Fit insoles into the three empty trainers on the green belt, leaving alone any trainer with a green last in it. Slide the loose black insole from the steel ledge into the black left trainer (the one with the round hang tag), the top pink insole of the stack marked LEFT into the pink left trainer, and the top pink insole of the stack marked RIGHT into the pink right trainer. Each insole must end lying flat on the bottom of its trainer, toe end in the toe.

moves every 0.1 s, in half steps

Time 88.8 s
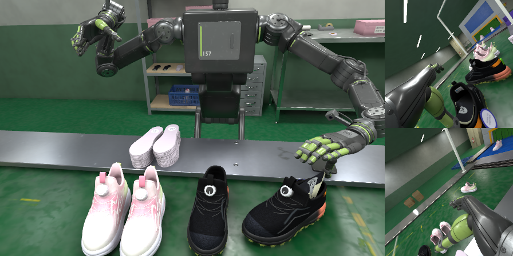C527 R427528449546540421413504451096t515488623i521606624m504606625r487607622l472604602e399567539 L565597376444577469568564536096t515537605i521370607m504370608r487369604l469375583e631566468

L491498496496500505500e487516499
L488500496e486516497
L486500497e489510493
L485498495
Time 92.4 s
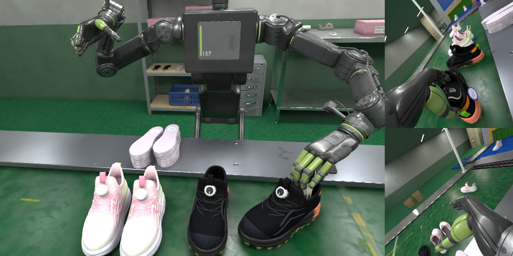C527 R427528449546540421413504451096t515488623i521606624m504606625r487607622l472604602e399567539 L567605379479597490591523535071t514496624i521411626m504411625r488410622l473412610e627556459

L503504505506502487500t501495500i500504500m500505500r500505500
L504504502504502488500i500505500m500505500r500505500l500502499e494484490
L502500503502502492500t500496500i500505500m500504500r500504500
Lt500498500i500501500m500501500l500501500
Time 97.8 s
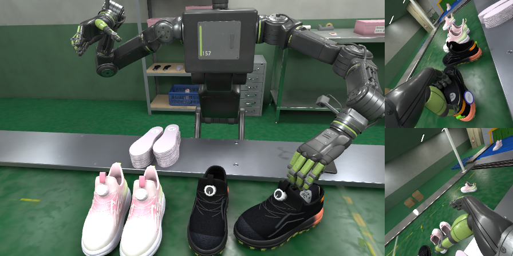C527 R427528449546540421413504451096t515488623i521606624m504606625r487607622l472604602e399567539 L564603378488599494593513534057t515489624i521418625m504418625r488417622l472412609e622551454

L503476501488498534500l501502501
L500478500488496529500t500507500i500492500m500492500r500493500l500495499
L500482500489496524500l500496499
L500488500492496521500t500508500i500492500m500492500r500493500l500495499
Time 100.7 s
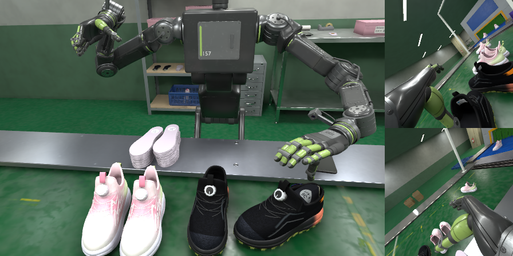C527 R427528449546540421413504451096t515488623i521606624m504606625r487607622l472604602e399567539 L551593368446577467567563539096t515536606i521370607m504370608r487369604l469376585e623566461

L497506483
L496506479500496500500
L497506481
L498510489500498500500
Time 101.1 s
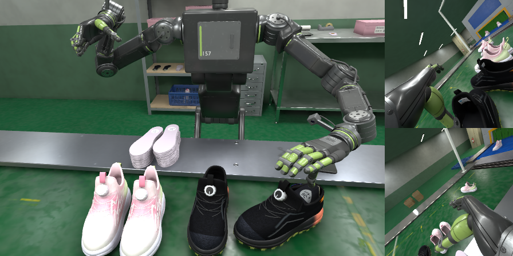C527 R427528448546540421413504451096t515488623i521606624m504606625r487607622l472604602e399567539 L550595364447578466566563540096t515536606i521370607m504370608r487369604l469376585e619567458

L502512499
L501508502
L501500502
hold
hold
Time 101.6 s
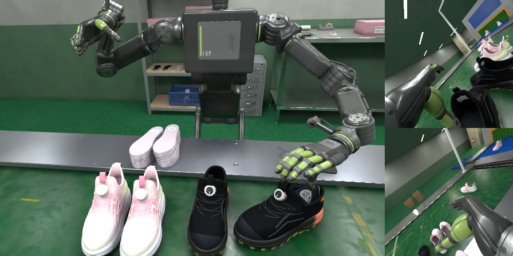C527 R427528449546540421413504451096t515488623i521606624m504606625r487607622l472604602e399567539 L550597364447578466566563540096t515536606i521370607m504370608r487369604l469376585e618568458

hold
L501500502
L501502502
L501506502
L501508502
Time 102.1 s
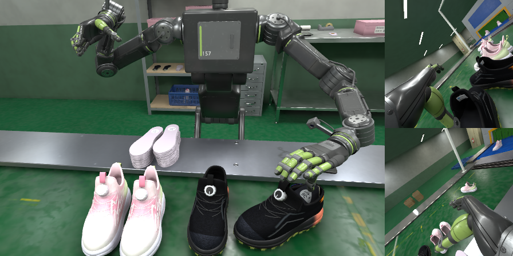C527 R427528449546540421413504451096t515488623i521606624m504606625r487607622l472604602e399567539 L550598364447578466566563540096t515536606i521370607m504370608r487369604l469376585e617569458

L500510500
L498510501
L499510503
L501508502
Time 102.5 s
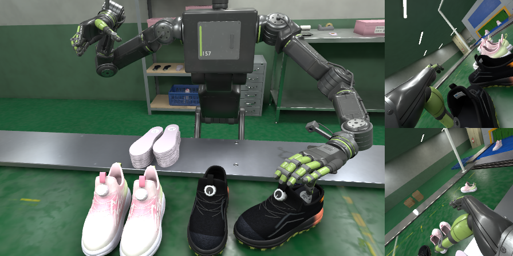C527 R427528449546540421413504451096t515488623i521606624m504606625r487607622l472604602e399567539 L550600364447578466566563540096t515536606i521370607m504370608r487369604l469376585e616570458

L500508500e497498499
L498508501
L501508502
L501510502
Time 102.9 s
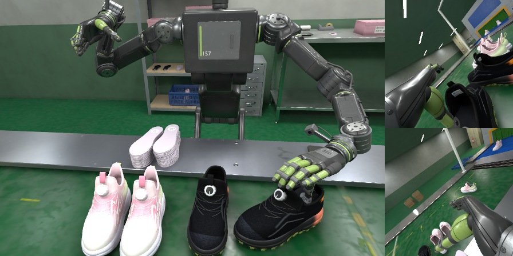C527 R427528449546540421413504451096t515488623i521606624m504606625r487607622l472604602e399567539 L550603363447578466566563540096t515536606i521370607m504370608r487369604l469376585e615570458

L501510502
L501508502
L498508501
L498508501
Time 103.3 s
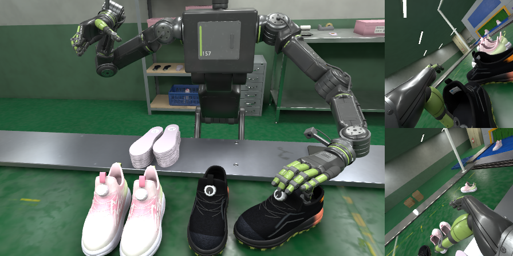C527 R427528449546540421413504451096t515488623i521606624m504606625r487607622l472604602e399567539 L550605363447578466566563540096t515536606i521370607m504370608r487369604l469376585e614571458

L501508502
L501508502
L500510500
L500510500
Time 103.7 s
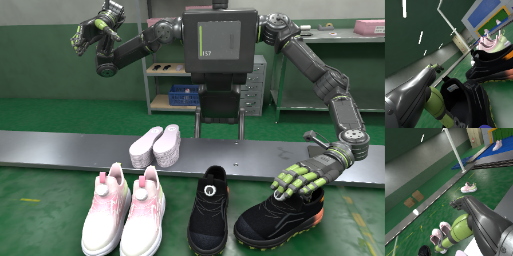C527 R427528449546540421413504451096t515488623i521606624m504606625r487607622l472604602e399567539 L549607363447578466566563540096t515536606i521370607m504370608r487369604l469376585e613573458

L501510502
L499508503
L499508503
L500508500
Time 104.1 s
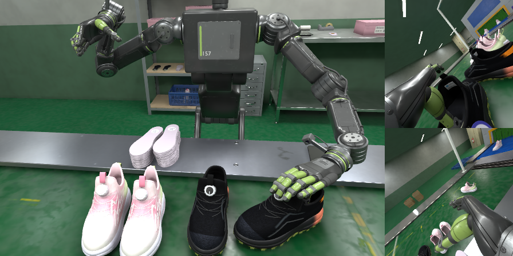C527 R427528449546540421413504451096t515488623i521606624m504606625r487607622l472604602e399567539 L549610363447578466566563540096t515536606i521370607m504370608r487369604l469376585e611574458

L500508500
L501508502
L501512502
L498514501
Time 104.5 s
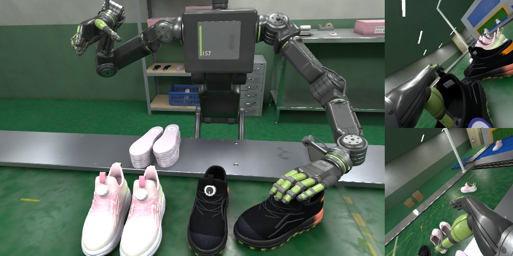C527 R427528449546540421413504451096t515488623i521606624m504606625r487607622l472604602e399567539 L549611363447578466567563540096t515537606i521370607m504370608r487369604l469376585e610574457

L498516501
L501518502
L501520502
L499520503t500499501
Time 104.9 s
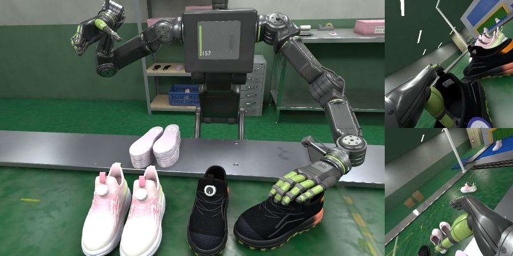C527 R426528449546540421413504451096t515488623i521606624m504606625r487607622l472604602e399567539 L549612363448579466567562541096t515537605i521370607m504370608r487369604l469376585e609574457

hold
hold
L501518502
L501514502
L502498503
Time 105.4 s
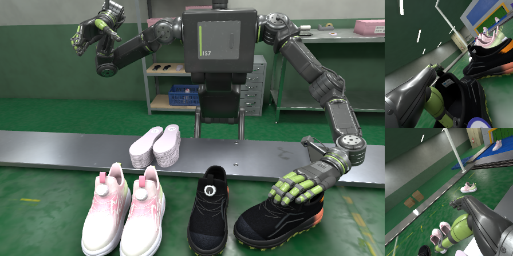C527 R426528449546540421413504451096t515488623i521606624m504606625r487607622l472604602e399567539 L549612363449579467568561541096t515537606i521370607m504370608r487369604l469376585e609574457

L502478503
L502458503t501499501
L502446503t501500500e526480500
L503446505
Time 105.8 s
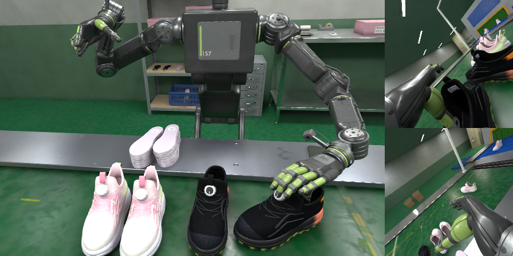C527 R427528448546540421413504451096t515488623i521606624m504606625r487607622l472604602e399567539 L549605363447578466567563541096t515536607i521370607m504370608r487369604l469376585e614571458

L503452505t500501500
L503470501
L503488501
hold
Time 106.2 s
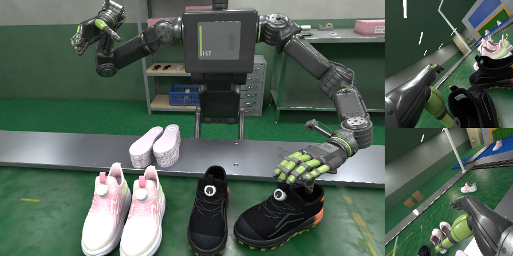C527 R427528449546540421413504451096t515488623i521606624m504606625r487607622l472604602e399567539 L550599363447578466566563540096t515537607i521370607m504370608r487369604l469376585e617569458

hold
L501512509500504500500
L502526515500508500500
L502534518500508500500
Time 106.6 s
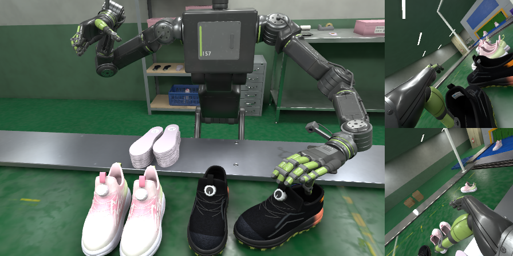C527 R427528449546540421413504451096t515488623i521606624m504606625r487607622l472604602e399567539 L550602365446578468568563538096t515537607i521370607m504370608r487369604l469376585e616570458

L502532518500508500500
L502526515500508500500
L501522513500506500500
L500520512500504500500
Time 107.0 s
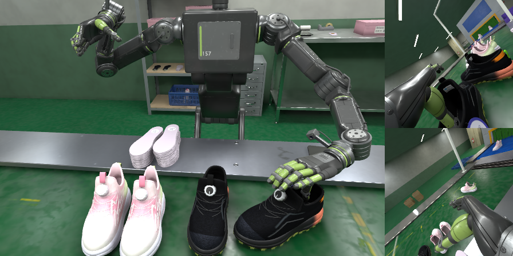C527 R427528449546540421413504451096t515488623i521606624m504606625r487607622l472604602e399567539 L550608368444578471570563535096t515537607i521370607m504370608r487369604l469376585e614573459

L500520512500504500500
L493512516
L488502519
L487498520e516500511
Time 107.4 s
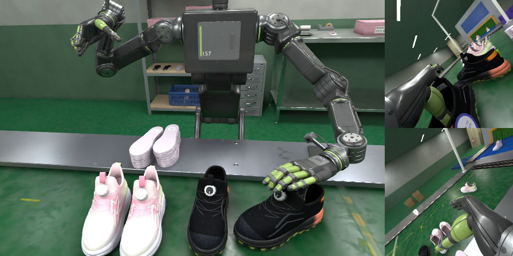C527 R427528448546540421413504451096t515488623i521606624m504606625r487607622l472604602e399567539 L548611371444578471570563533096t515537607i521370607m504370608r487369604l469376585e614575461

L485498521t499500500e515498509
L482498521
L483498522
L485498521t500499499
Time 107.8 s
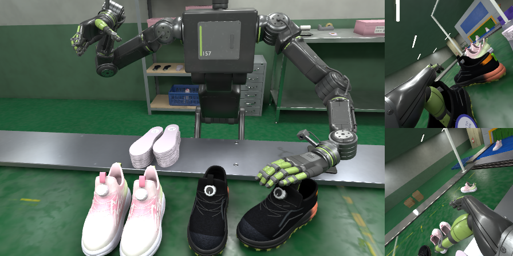C527 R427528449546540421413504451096t515488623i521606624m504606625r487607622l472604602e399567539 L545611375444578472570563533096t514537607i521370607m504370608r487369604l469376585e617575463

L484496520t500499499
L484498520
L484498520t501500500
L485498521
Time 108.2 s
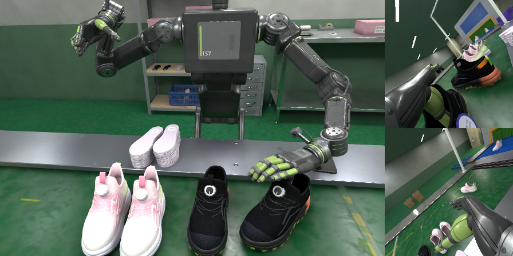C527 R427528449546540421413504451096t515488623i521606624m504606625r487607622l472604602e399567539 L541611379444578472570563533096t514536606i521370607m504370608r487369604l469376585e619576465

L485498521t502500500
L484498520
L484498520
L485498521
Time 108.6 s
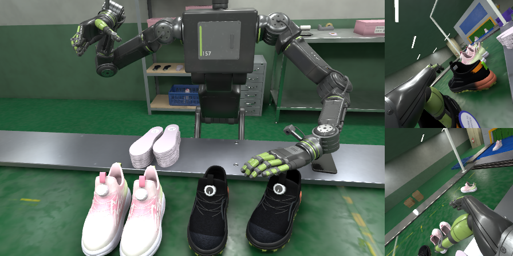C527 R427528449546540421413504451096t515488623i521606624m504606625r487607622l472604602e399567539 L537611383444578472570563533096t515536605i521370607m504370608r487369604l469376585e620577466

L485498521
Lt502500501
hold
L501498502
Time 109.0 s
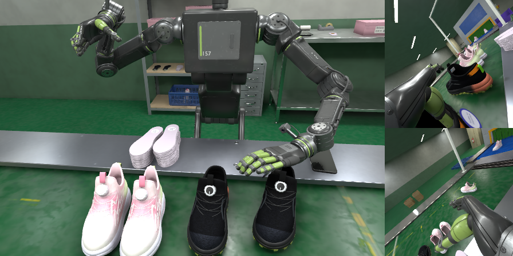C527 R427528448546540421413504451096t515488623i521606624m504606625r487607622l472604602e399567539 L535611386444578472570563533096t516536607i521370607m504370608r487369604l469376585e621577467

hold
L501496502
L506492498
L512486497
L516482495t499500500
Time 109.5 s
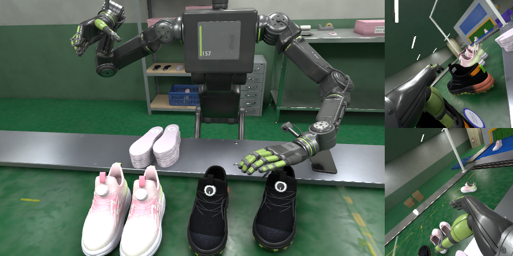C527 R427528449546540421413504451096t515488623i521606624m504606625r487607622l472604602e399567539 L537610385444578472570563534096t516536606i521370607m504370608r487369604l469376585e622576467

L516480495
L511462498
L506440501e525460491
L502430503e526454488
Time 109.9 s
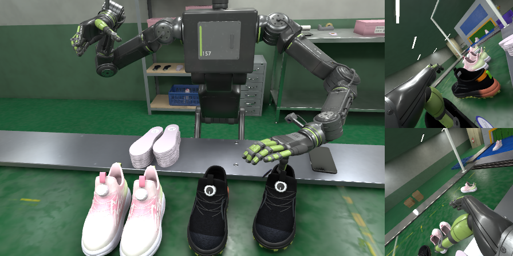C527 R427528448546540421413504451096t515488623i521606624m504606625r487607622l472604602e399567539 L539600385444578471570563534096t515536607i521370607m504370608r487369604l469376585e625571466

L503430501e522456491
L501432502e519458493
L502434503
L502458503
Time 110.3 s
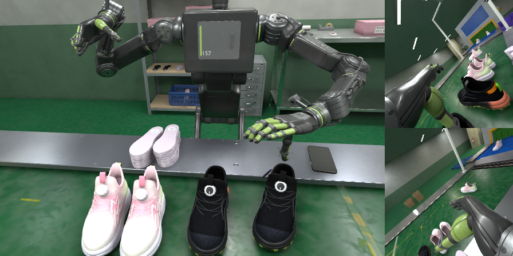C527 R427528448546540421413504451096t515488623i521606624m504606625r487607622l472604602e399567539 L539587385444578471570563534096t515536607i521370607m504370608r487369604l469376584e629562464

hold
hold
hold
L514476510
L528454518
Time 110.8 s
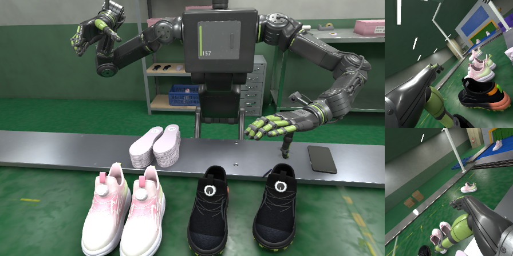C527 R427528448546540421413504451096t515488623i521606624m504606625r487607622l472604602e399567539 L540585386444578472570563534096t515536607i521370607m504370608r487369604l469376584e631560465

L534444521
L538448523
L557456530498494501500
L577468539500490500500e558464563
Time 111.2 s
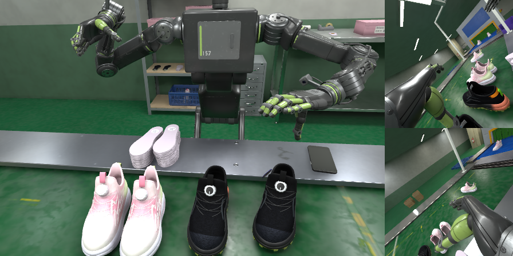C527 R427528448546540421413504451096t515488623i521606624m504606625r487607622l472604602e399567539 L549574391445578470569563535096t515536607i521370607m504370608r487369604l469376584e640554471

L588474546500490500500e557462573
L589474548500490500500e552464578
L585474546500490500500e546454577
L585474546500490500500
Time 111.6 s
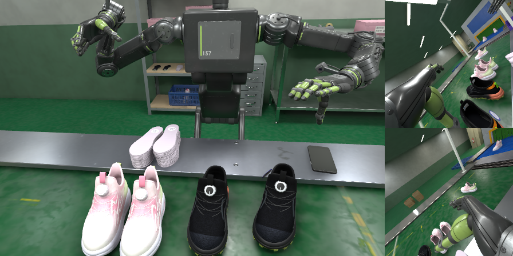C527 R427528449546540421413504451096t515488623i521606624m504606625r487607622l472604602e399567539 L569569400447578465566563541096t515536606i521370607m504370608r487369604l469376584e651544488

L585474546500490500500
L580474541502490499500
L549484526
L517494508501498502500
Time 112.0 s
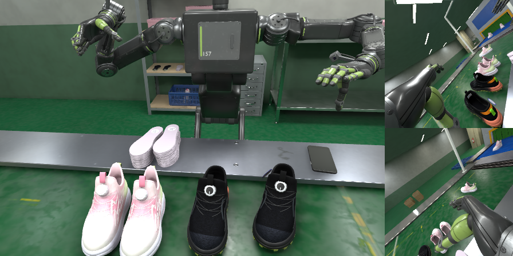C527 R427528449546540421413504451096t515488623i521606624m504606625r487607622l472604602e398567539 L585564408450578462563563545096t515536606i521370607m504370608r487369604l469376584e656532503

hold
hold
hold
hold
hold
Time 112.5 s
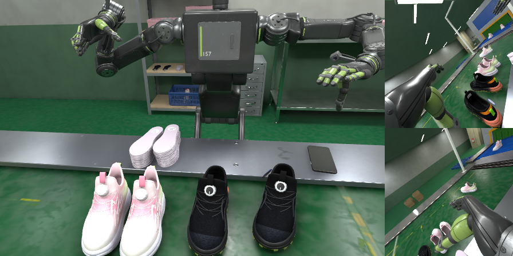C527 R427528449546540421413504451096t515488623i521606624m504606625r487607622l472604602e398567539 L585564408449577462562563546096t515536606i521370607m504370608r487369604l469376584e656532503

L500500500
hold
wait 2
R500494500e503496501 L498494501e500492500
R500480500e503482501 L498480501e500478500
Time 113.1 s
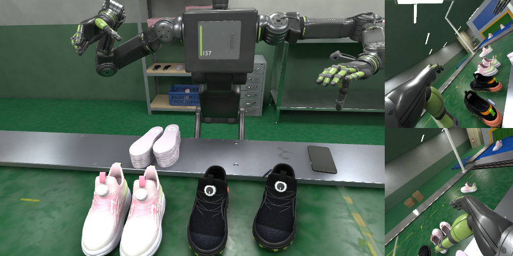C527 R427527449546540421413504451096t515488623i521606624m504606625r487607622l472604602e399567539 L584564408449577462562563546096t515536606i521370607m504370608r487369604l469376584e656532502

R500464500e501466502 L500464500e500462500
R500456500e500456500 L500456500e500456500
R498456501e500458500 L500456500e500456500
R498466501e501468502 L500466500e500464500
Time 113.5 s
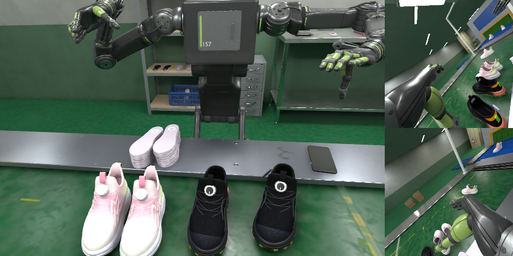C527 R427518449546540421413504451096t515488623i521606624m504606625r487607622l472604602e399558539 L585554408449577462562563546096t515536606i521370607m504370608r487369604l469376584e656523502

R500482500 L501482502
hold
hold
R499496503 L498496501
